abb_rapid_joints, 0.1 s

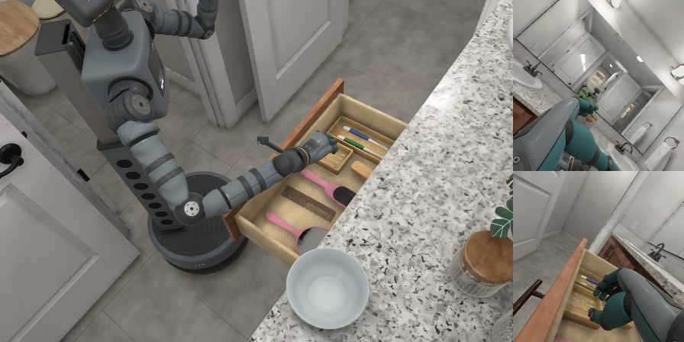R joints 32 52 -44 91 84 -32 -24, 518 -169 100, 22 29 -93, 76 55 35, 22, tips 15 29 125, 21 65 125, 4 65 125, -12 66 122, -28 68 109. L joints 36 27 13 128 98 -67 67, 351 80 525, -22 -97 4, -94 20 -28, 96, tips 15 12 123, 21 -106 124, 4 -106 125, -13 -107 122, -28 -104 102. Torso joints 668. Camera 396 -881 1158, -5 54 -84, 98 -11 -14
T_ROB_R: MoveAbsJ [32.1,52.0,-43.5,91.0,83.8,-31.8,-24.2], vmax, fine, tool0;
T_ROB_R: g_MoveTo 21.7;
T_ROB_R: Set_thumb [15.2,28.7,124.7];
T_ROB_R: Set_index [21.0,65.2,125.0];
T_ROB_R: Set_middle [4.1,65.5,125.5];
T_ROB_R: Set_ring [-12.4,65.8,121.8];
T_ROB_R: Set_little [-27.5,67.9,109.5];
T_ROB_L: MoveAbsJ [36.4,27.0,13.1,128.2,98.1,-66.7,67.3], vmax, fine, tool0;
T_ROB_L: g_MoveTo 96.0;
T_ROB_L: Set_thumb [15.0,12.0,123.1];
T_ROB_L: Set_index [21.1,-105.6,124.2];
T_ROB_L: Set_middle [4.0,-106.2,125.3];
T_ROB_L: Set_ring [-12.6,-106.9,121.5];
T_ROB_L: Set_little [-28.2,-104.4,102.2];
Set_torso [668.4];

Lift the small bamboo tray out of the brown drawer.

T_ROB_R: MoveAbsJ [36.2,46.7,-43.0,78.9,97.8,-41.9,-45.8], vmax, fine, tool0;
T_ROB_R: Set_thumb [15.4,28.7,124.9];
T_ROB_R: Set_index [21.0,65.4,125.0];
T_ROB_R: Set_middle [4.1,65.6,125.5];
T_ROB_R: Set_ring [-12.5,66.4,121.8];
T_ROB_R: Set_little [-27.3,68.1,109.4];
T_ROB_L: MoveAbsJ [36.4,27.0,13.1,128.2,98.2,-66.7,67.3], vmax, fine, tool0;
